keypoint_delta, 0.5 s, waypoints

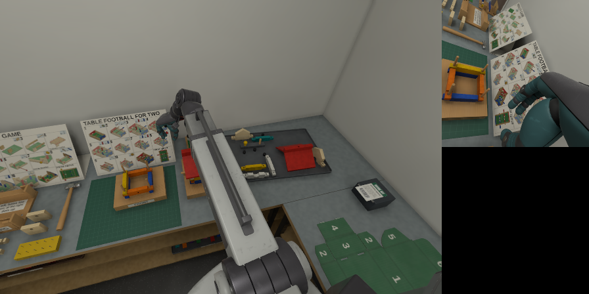R -220 599 634, 1 100 2, -94 0 34, 32, tips 15 24 122, 24 71 123, 7 71 123, -9 32 78, -18 32 70. Base. Head -36 46. Camera 912, 0 72 69, 100 0 0

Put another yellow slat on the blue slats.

R689552539487499483521499518t500500500m500499499r500500499l500500500 B500500500 E501500
